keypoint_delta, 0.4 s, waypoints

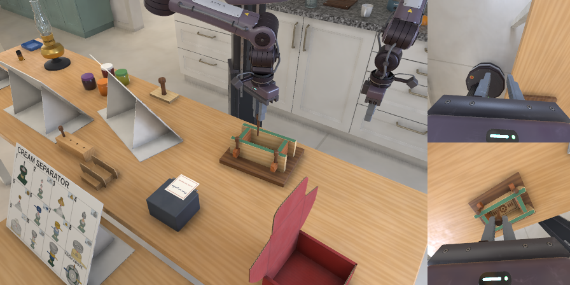R 119 644 884, -1 100 0, -55 0 83, 14. L 499 696 938, -1 100 1, -52 0 -85, 34. Base. Camera 1666, -3 65 76, 100 4 0

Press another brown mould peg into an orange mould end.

R618530544490500512512500492 L500500500 B500500500
